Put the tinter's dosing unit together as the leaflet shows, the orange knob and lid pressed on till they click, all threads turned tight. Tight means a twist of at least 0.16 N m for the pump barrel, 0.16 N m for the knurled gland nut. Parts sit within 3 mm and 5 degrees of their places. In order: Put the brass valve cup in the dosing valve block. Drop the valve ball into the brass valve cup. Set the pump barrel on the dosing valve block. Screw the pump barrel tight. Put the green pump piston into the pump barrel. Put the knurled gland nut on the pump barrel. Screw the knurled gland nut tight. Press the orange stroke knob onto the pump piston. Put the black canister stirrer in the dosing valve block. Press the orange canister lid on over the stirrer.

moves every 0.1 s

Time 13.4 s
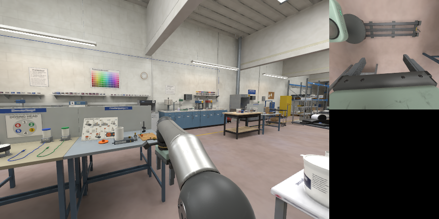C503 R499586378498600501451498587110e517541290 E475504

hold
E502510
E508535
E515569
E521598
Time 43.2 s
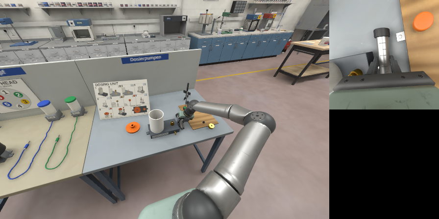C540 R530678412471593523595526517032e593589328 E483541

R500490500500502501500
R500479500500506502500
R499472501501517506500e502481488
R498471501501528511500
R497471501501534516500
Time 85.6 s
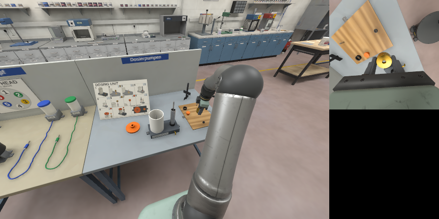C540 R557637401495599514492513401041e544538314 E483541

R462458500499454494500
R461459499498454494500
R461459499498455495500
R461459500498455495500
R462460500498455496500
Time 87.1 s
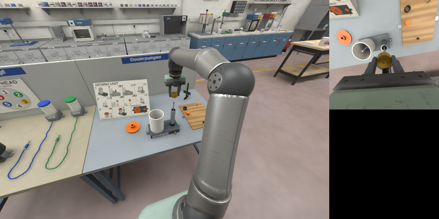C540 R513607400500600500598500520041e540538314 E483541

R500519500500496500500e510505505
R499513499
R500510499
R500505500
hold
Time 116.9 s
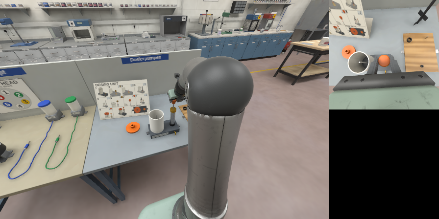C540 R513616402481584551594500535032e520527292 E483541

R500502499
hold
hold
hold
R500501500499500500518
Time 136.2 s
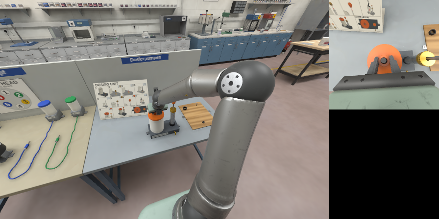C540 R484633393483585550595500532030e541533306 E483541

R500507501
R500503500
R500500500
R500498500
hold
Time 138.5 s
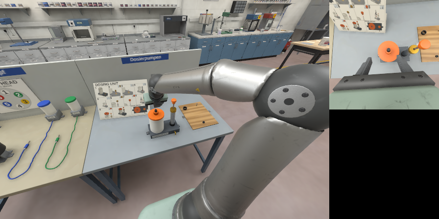C540 R483607379484586549595500532087e549528285 E483541

R497489494e506500495
hold
R500500500
hold
hold
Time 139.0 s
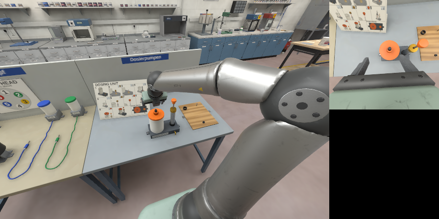C540 R483604377484586549595500532089e550528284 E483541

hold
hold
hold
hold
hold
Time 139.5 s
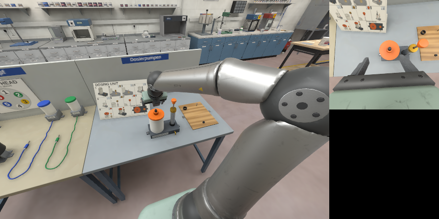C540 R483604377484586548595500532089e550528284 E483541

done
